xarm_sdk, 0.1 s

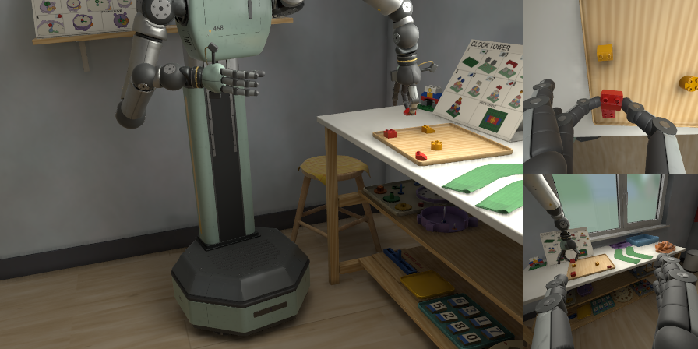R 490 -96 1020, 54 84 -7, 84 -54 -2, 126, tips 0 -75 145, 23 74 147, 0 74 147, -23 74 147. L 497 437 858, -4 13 -99, 93 -36 -8, 24, tips 0 23 144, 23 -85 142, 0 -20 145, -23 -82 143. Base. Camera 1791 -694 1253, -86 39 -34, 44 90 -7
right.set_servo_cartesian([489.9, -96.5, 1020.5, -161.3, -85.7, 38.4])
right.set_gripper_position(850)
right.move_thumb(0.0, -75.3, 145.1)
right.move_index(23.0, 73.6, 146.7)
right.move_middle(0.0, 73.6, 146.7)
right.move_ring(-23.0, 73.6, 146.7)
left.set_servo_cartesian([496.8, 437.0, 857.7, -175.2, -6.4, 68.3])
left.set_gripper_position(165)
left.move_thumb(0.0, 22.5, 143.7)
left.move_index(23.0, -85.0, 142.0)
left.move_middle(0.0, -19.6, 145.5)
left.move_ring(-23.0, -82.5, 143.0)
base.move(0.0, 0.0, 0.0)

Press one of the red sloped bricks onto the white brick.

right.set_servo_cartesian([490.2, -95.9, 1020.3, -161.9, -85.7, 39.0])
left.set_servo_cartesian([463.8, 477.2, 874.1, -175.1, -6.4, 60.3])
left.set_gripper_position(66)
left.move_thumb(0.0, -8.7, 127.7)
left.move_index(23.0, -82.2, 143.3)
left.move_middle(0.0, 25.4, 117.4)
left.move_ring(-23.0, -78.6, 144.8)
